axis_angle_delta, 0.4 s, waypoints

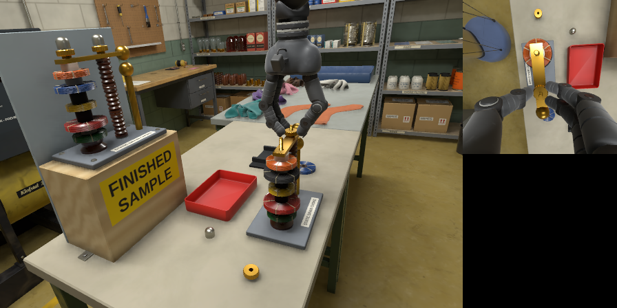R 493 -561 1100, 0 0 -100, 87 -50 0, 21, tips 0 -24 177, 15 20 178, -15 21 178. Base. Camera 560 31 1306, 11 -91 -41, -99 -8 -8

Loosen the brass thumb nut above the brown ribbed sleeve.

position: -0.1 -0.2 0.1; rotation: 0.00 0.00 1.00 37.7; gripper: 0.3; thumb: 0.0 1.1 -0.4; index: 0.0 -0.7 -0.3; middle: 0.0 -0.8 -0.2
base: 0.0 0.0 0.0
